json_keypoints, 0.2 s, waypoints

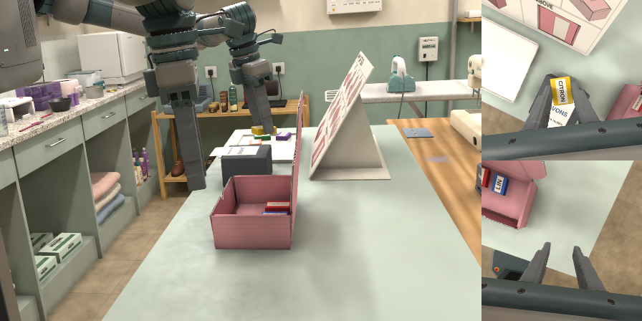R 498 -322 184, 7 0 -100, 8 -100 0, 45. L 605 183 132, 18 9 -98, 45 -90 0, 37. Base. Camera 590 -998 406, -4 96 -29, 100 2 -7
{"right": {"points": [489.3, -322.4, 303.6, 495.2, -289.7, 183.8, 500.6, -354.2, 184.0]}, "left": {"points": [583.4, 172.1, 249.9, 617.7, 157.9, 132.4, 592.4, 208.7, 132.5]}, "base": [0.0, 0.0, 0.000]}

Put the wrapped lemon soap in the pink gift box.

{"right": {"points": [489.3, -322.8, 303.3, 495.2, -289.9, 183.6, 500.6, -354.4, 183.6]}, "left": {"points": [567.2, 89.3, 250.1, 596.3, 71.7, 132.8, 585.7, 116.2, 132.4]}}
